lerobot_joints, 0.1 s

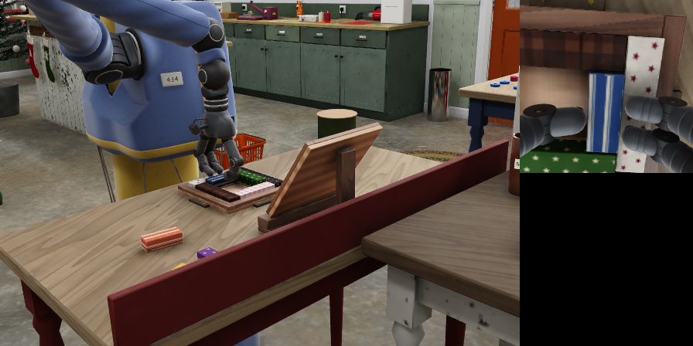R joints 125 34 -121 133 -64 13 0, 556 -139 36, 0 0 -100, -100 -9 0, 32, tips 0 -29 159, 15 25 160, -15 25 160. Torso joints 567. Base. Camera 1803 -878 524, -78 54 -32, 58 81 -4
{"j1.pos": 124.6, "j2.pos": 34.0, "j3.pos": -121.2, "j4.pos": 133.4, "j5.pos": -63.6, "j6.pos": 13.4, "j7.pos": -0.5, "grip.pos": 21, "thumb_x.pos": 0.0, "thumb_y.pos": -29.4, "thumb_z.pos": 159.0, "index_x.pos": 15.2, "index_y.pos": 25.2, "index_z.pos": 160.3, "middle_x.pos": -15.2, "middle_y.pos": 25.2, "middle_z.pos": 160.3, "t1.pos": 566.6, "forward.pos": 0.0, "left.pos": 0.0, "turn_left.pos": 0.0}

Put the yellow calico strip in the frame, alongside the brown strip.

{"j1.pos": 124.6, "j2.pos": 34.0, "j3.pos": -121.2, "j4.pos": 133.4, "j5.pos": -63.6, "j6.pos": 13.4, "j7.pos": -0.5, "grip.pos": 25, "thumb_x.pos": 0.0, "thumb_y.pos": -30.8, "thumb_z.pos": 159.0, "index_x.pos": 15.2, "index_y.pos": 29.4, "index_z.pos": 160.3, "middle_x.pos": -15.2, "middle_y.pos": 29.4, "middle_z.pos": 160.3, "t1.pos": 566.5, "forward.pos": 0.0, "left.pos": 0.0, "turn_left.pos": 0.0}
